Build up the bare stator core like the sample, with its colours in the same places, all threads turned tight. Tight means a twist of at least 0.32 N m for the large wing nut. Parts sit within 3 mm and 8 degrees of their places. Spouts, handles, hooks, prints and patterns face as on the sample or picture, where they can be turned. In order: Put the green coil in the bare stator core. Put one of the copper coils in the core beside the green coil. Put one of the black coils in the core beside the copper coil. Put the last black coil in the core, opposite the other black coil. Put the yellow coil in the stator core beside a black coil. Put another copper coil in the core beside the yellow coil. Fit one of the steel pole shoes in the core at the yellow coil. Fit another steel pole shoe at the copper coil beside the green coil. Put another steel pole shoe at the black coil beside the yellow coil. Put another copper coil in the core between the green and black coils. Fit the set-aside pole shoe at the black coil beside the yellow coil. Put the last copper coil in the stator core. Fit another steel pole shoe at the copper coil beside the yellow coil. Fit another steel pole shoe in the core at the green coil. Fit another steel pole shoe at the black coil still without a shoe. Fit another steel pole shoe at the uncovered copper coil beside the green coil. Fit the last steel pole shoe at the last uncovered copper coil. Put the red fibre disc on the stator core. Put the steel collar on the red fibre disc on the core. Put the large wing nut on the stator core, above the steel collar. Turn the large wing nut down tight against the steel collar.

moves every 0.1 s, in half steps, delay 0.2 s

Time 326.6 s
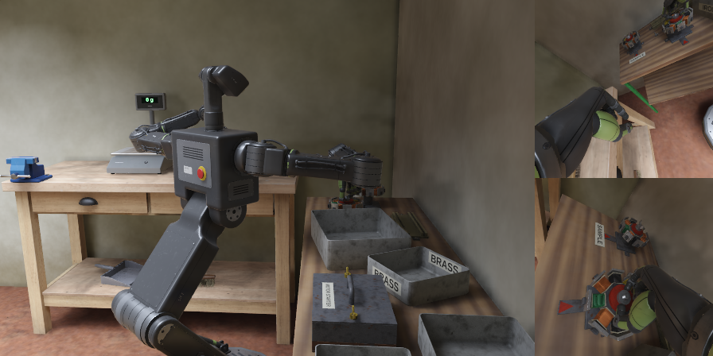C512 R573616686497600501558501581018t517524607i517568607m507545563r490543556l478542550e571569589 L459585756500600500402500478000t515464624i516442625m506457575r490460566l479461559e365563747

R499498498i499503500m500500506
R499488498m500500505r500500504l500500502
R502476501500496500500i500501501r500500502l500500502
R519468513499488498500i500498500m500500502r500500502l501499502
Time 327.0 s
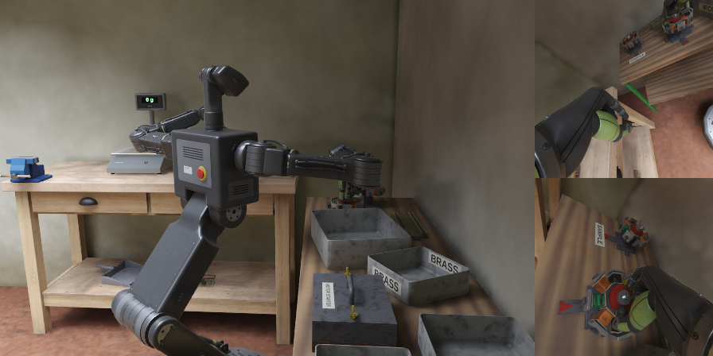C512 R573616686497600501558501581022t517521606i517573607m507544570r490541562l479539556e571569589 L459585756500600500402500478000t515464624i516442625m506457575r490460566l479461559e365563747

R535470527501480496500t500502500i501496500r500499502l501499503
R549482539500472494500t500503499i500498499
R559498543500470492500t500502500i500498500
R561512544502468491500t500501500i500498500e506504540
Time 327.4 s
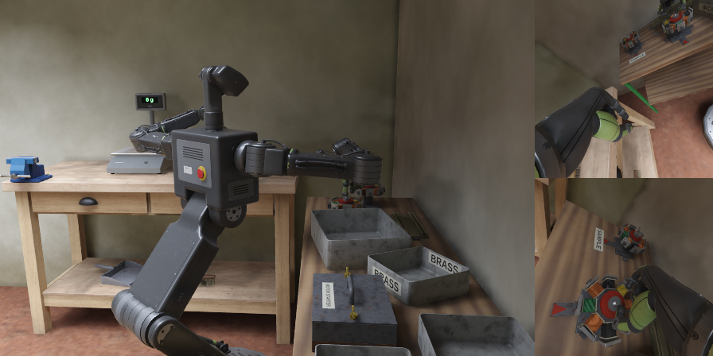C512 R577610689499600501551500586021t517522606i517572608m507544574r490540565l479539558e571567591 L459585756500600500402500478000t515464624i516442625m506457575r490460566l479461559e365563747

R561524544502468491500t500499500i500500501e505508544
R561538544502468493500t500501500i500498500m500500499l500501500e504516547
R558550541502470493500t500500501i500499500m499500500
R545560532502474493500
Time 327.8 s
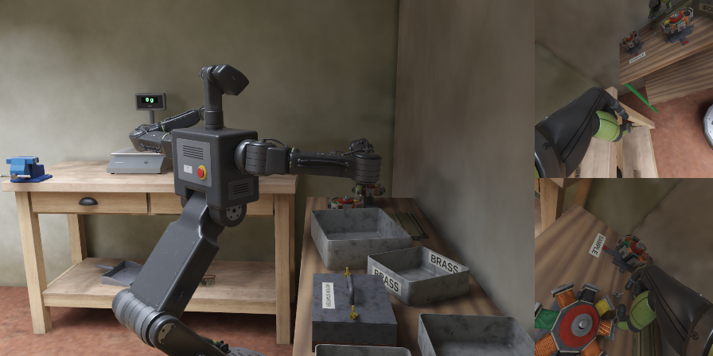C512 R591612700505600502529497596018t517524606i517570608m507544574r490540566l479539560e573568600 L459585756500600500402500478000t515464624i516442625m506457575r490460566l479461559e365562746

R532566524502480493500m500500501
R518554511503486495500
R507534502t500500499
R501516498
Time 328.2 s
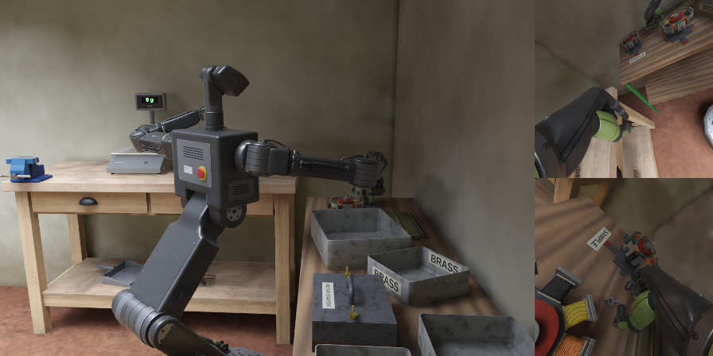C512 R601624707509600504512495599017t517524607i517569608m506544574r490540566l479539559e573575610 L460585756500600500402500478000t515464624i516442625m506457575r490460566l479461559e365562746

hold
R498498499
hold
R499500498
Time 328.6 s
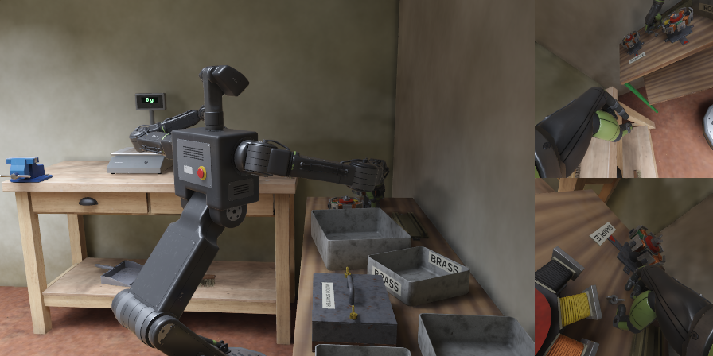C512 R603631708510599505508494600017t517524606i517569608m506544575r490540566l479539559e572577611 L459585756500600500402500478000t515464624i516442625m506457575r490460566l479461559e365562746

R499508496
R497520497
R498530499
R498534499
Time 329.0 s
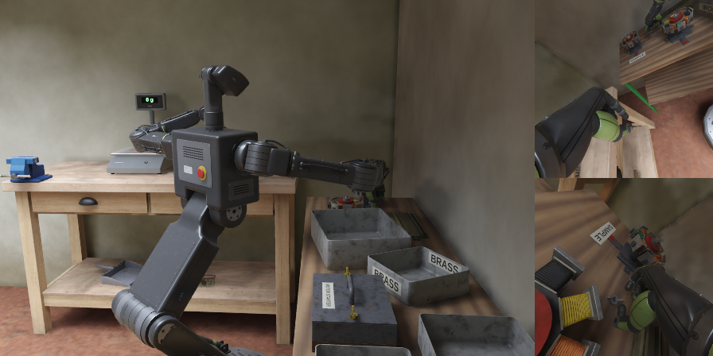C512 R602631708510599505508494600017t517524606i517569608m506544575r490540566l479539559e572578611 L459585756500600500402500478000t515464624i516442625m506457575r490460566l479461559e365562746

R498526499
R499518496
R499508498
hold
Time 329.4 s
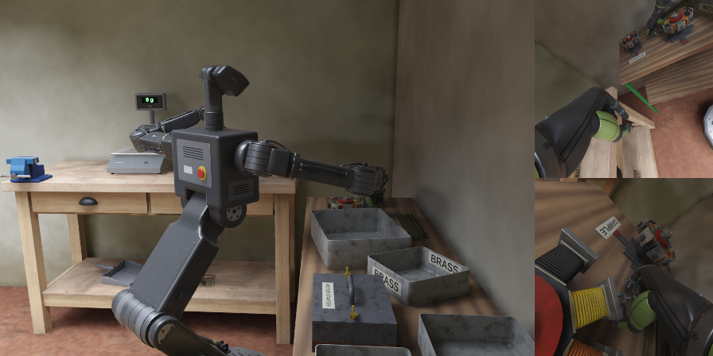C512 R602638708510599505508494600017t517524606i517569608m506544575r490540566l479539559e571581611 L459585756500600500402500478000t515464624i516442625m506457575r490460566l479461559e365562746

R499500498i500501500
Rt501505500i501495500
hold
hold
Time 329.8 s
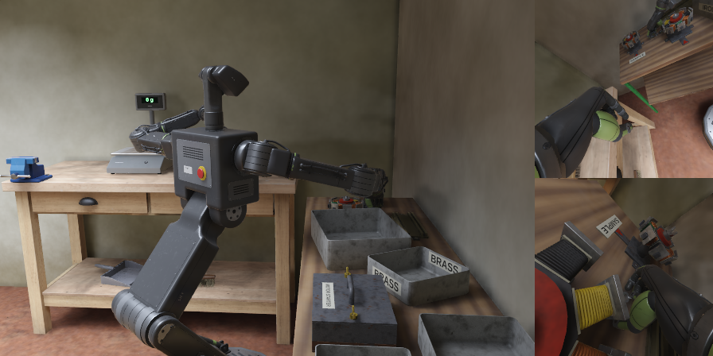C512 R602639708510599505508494599017t517524606i517569607m506544575r490540566l479539559e571582611 L459585756500600500402500478000t515464624i516442625m506457575r490460566l479461559e365562746

Ri500496501
Rt500501501i500496501
Rt500502500i500495500
Rt500503500i501495500
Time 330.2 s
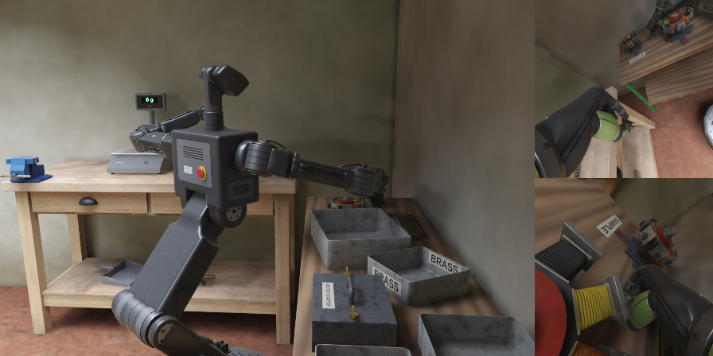C512 R602639708510599505508494599010t518529606i518564607m506544575r490540566l479539559e571581611 L459585756500600500402500478000t515464624i516442625m506457575r490460566l479461559e365562746

Rt500502500i500499500
Rt500501499i500498499m500500499
Rt500504498i500496498m500500497r500501498l500500498
Rt501505497i501494497r500500497
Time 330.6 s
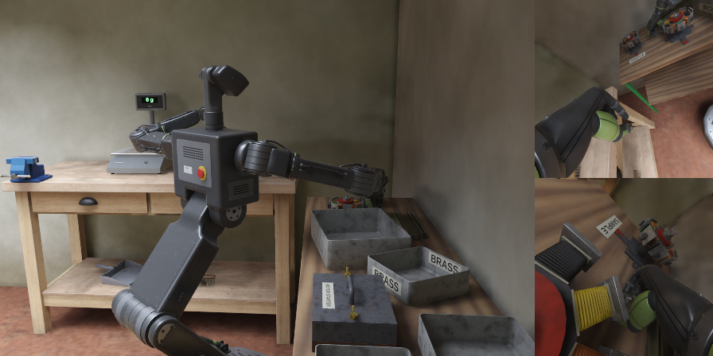C512 R602639708510599505508494599007t517530607i518561608m506544575r490540566l479539559e571581612 L459585756500600500402500478000t515464624i516442625m506457575r490460566l479461559e365562746

Rt501505498m500500497l501500497
Rt500505498i501493498m500500497r500500497
Rm500500497r500500497l501501498
Ri501493497m500500497r500500497l500500498
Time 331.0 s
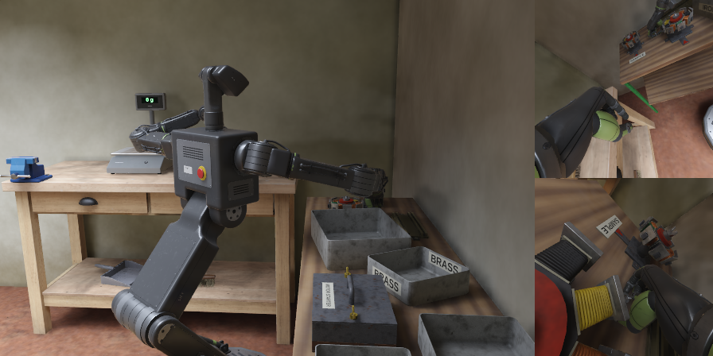C512 R602639708510599505508494599006t518531606i518561607m506544571r491540563l479539557e571582611 L459585756500600500402500478000t515464624i516442625m506457575r490460566l479461559e365562746

R501498496
R501488496m500500497r499500497l500500498
R499470498502498501500
R495442497502488501500t500505497m500500497r500501498l500501498e506472492
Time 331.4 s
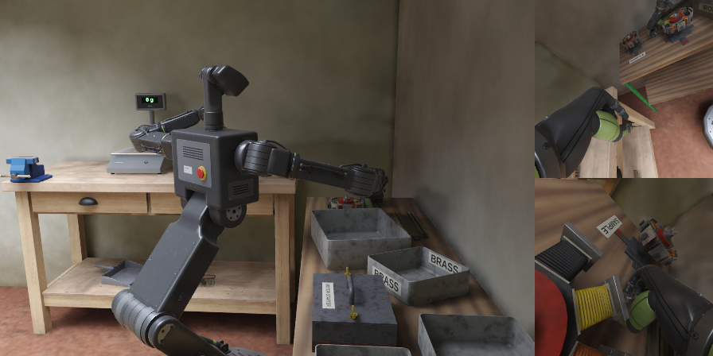C512 R602639708510599505508494599006t518531606i518561608m506544568r491540560l479540555e571581611 L459585756500600500402500478000t515464624i516442625m506457575r490460566l479461559e365562746

R489422491500478500500
R483424486500470500500
R478438484500464500500m500501498r499501499l500501499
R478450484500462500500
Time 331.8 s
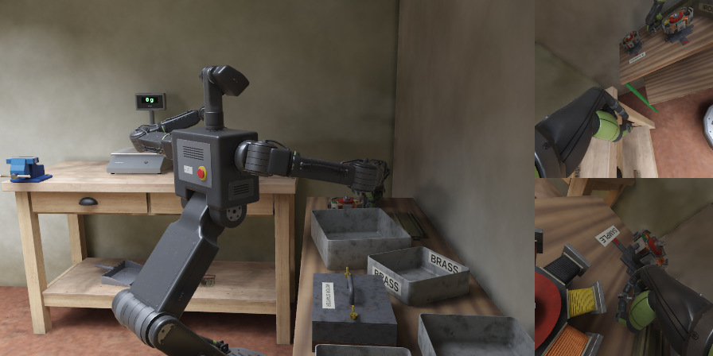C512 R601629707510599506500494600006t518532606i518561608m506544564r490540557l479541552e572577610 L459585756500600500402500478000t515464624i516442625m506457575r490460566l479461559e365562746

R478456484500464500500
R478464482498464501500r500502499
R478468482498464501500
R478472482501464502500
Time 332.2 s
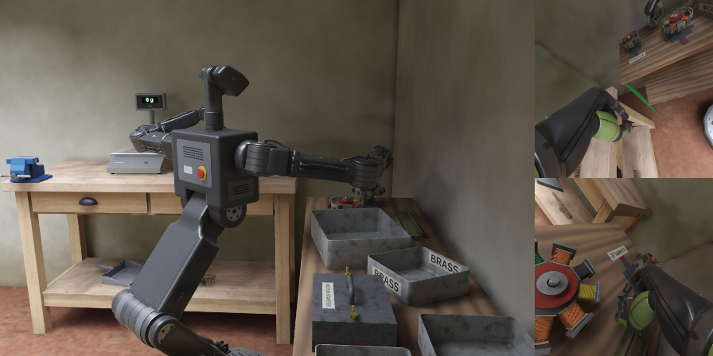C512 R597618704509599509476494597006t518532606i518561608m506545562r490541557l478542552e573574608 L459585756500600500402500478000t515464624i516442625m506457575r490460566l479461559e365562746

R478476482501464502500
R478478482498464501500
R476480482498464501500
R476482482500464500500
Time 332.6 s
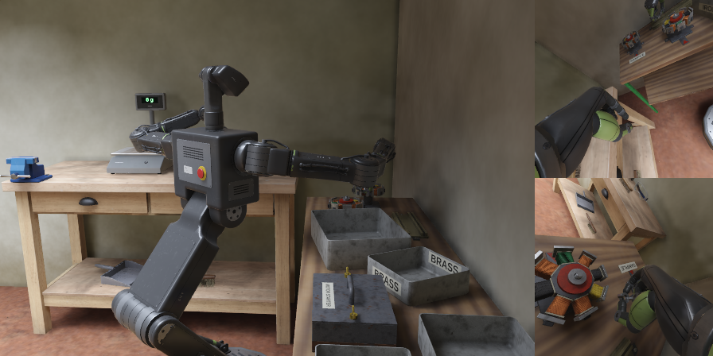C512 R592612701507599511450494587006t518532606i518561608m506545562r490543556l478542551e573573609 L459585756500600500402500478000t515464624i516442625m506457575r490460566l479461559e365562746

R478484482500464500500e502490512
R478486482498464501500e500490513
R476488482498464501500e501492516
R476490482500464500500
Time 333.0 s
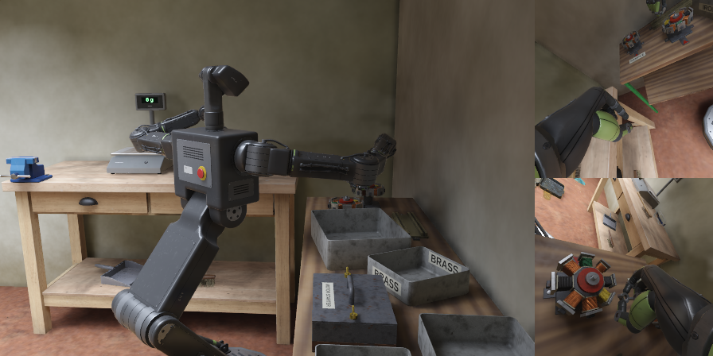C512 R587608697504599512429495570006t518532606i518561608m506545562r490543556l478542551e573571611 L459585756500600500402500478000t515464624i516442625m506457575r490460566l479461559e365562746

R478492482500464500500
R478494482501462502500
R478496482499464502500
R478500482498464501500
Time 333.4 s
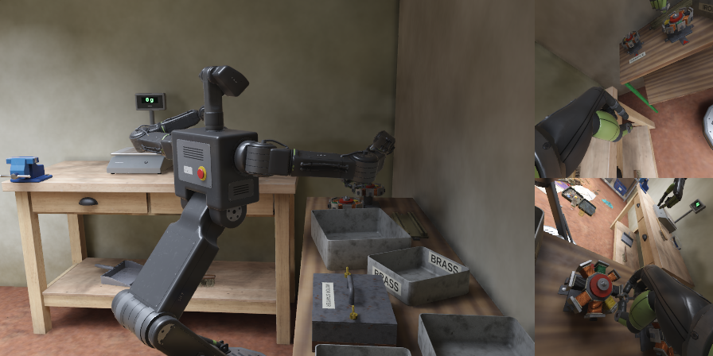C512 R581606693502599512411496544006t518532606i518561608m506545562r490543556l478542551e573570613 L459585756500600500402500478000t515464624i516442625m506457575r490460566l479461559e365563746

R478502484500464500500
R478506484500464500500
R481510485500466500500
R486514489500476500500
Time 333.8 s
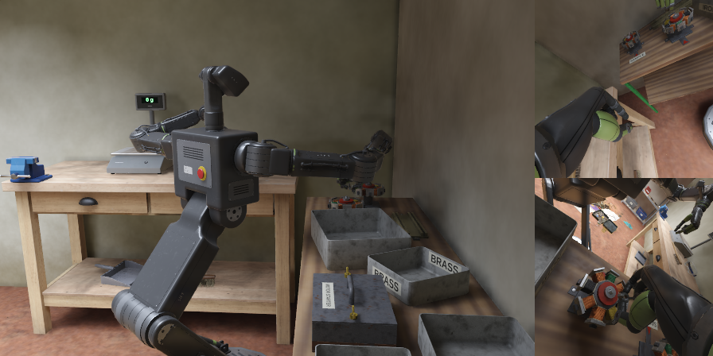C512 R576606690498599512402496518006t518532606i518561608m506545562r490543556l478542551e573571617 L459585756500600500402500478000t515464624i516442625m506457575r490460566l479461559e365563746

R494514493498486501500
R496508495498492501500
hold
R499498498
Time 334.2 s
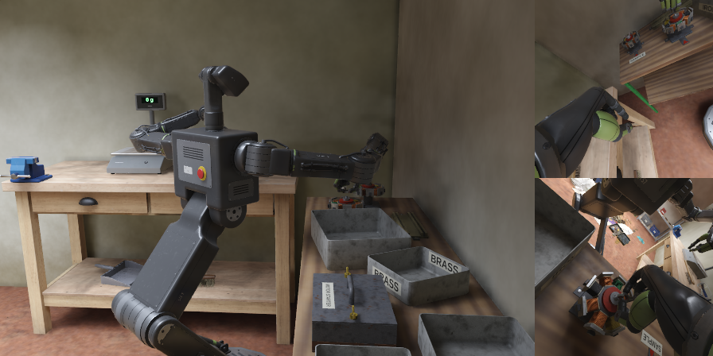C512 R573609688496599511400496499006t518532606i518561608m506545562r490543556l478542551e572572619 L459585756500600500402500478000t515464624i516442625m506457575r490460566l479461559e365563746

hold
R499498498502500499500
R499504496506500500500
R496508493508500500500e502502479
R496512493508500500500
